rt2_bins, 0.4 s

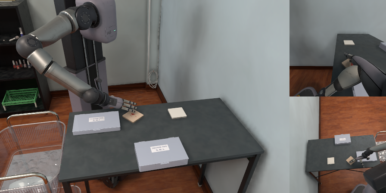R 300 -177 35, -36 63 -69, 91 40 -11, 81, tips 27 -27 95, 22 121 81, 4 129 85, -15 122 82. Camera 916 -885 676, -46 70 -54, 83 55 1

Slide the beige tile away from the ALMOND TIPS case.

0 128 128 122 128 128 129 0 128 128 128 128 128 128 128 128 128 126 127 130
